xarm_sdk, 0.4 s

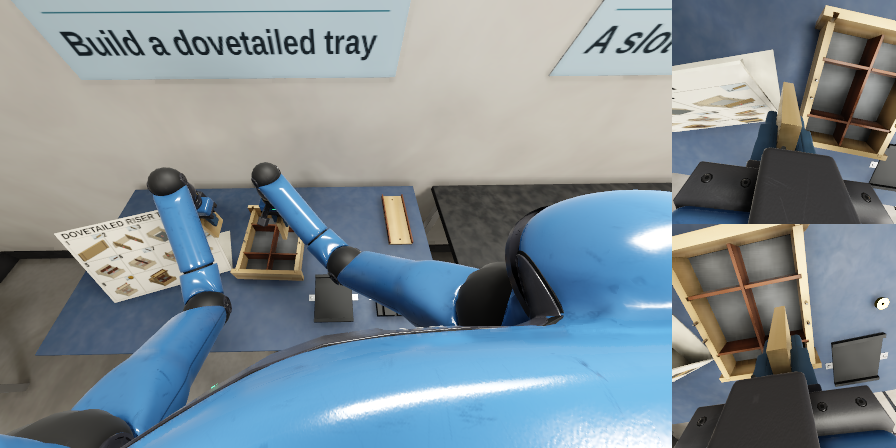R 566 25 191, 0 0 -100, -34 -94 0, 19. L 611 249 236, 17 1 -98, -32 -94 -6, 19. Base. Camera 97 -21 855, 51 -17 -84, -31 -95 0
right.set_servo_cartesian([566.0, 24.5, 191.1, 180.0, 0.1, -19.7])
right.set_gripper_position(170)
left.set_servo_cartesian([611.1, 248.8, 235.9, -176.3, -9.3, -19.5])
left.set_gripper_position(170)
base.move(0.0, 0.0, 0.0)

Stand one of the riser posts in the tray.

right.set_servo_cartesian([562.4, 15.7, 187.3, 180.0, 0.1, -19.7])
right.set_gripper_position(0)
left.set_servo_cartesian([611.1, 249.2, 236.2, -176.3, -9.3, -19.5])
left.set_gripper_position(0)
base.move(0.1, 0.0, 0.0)
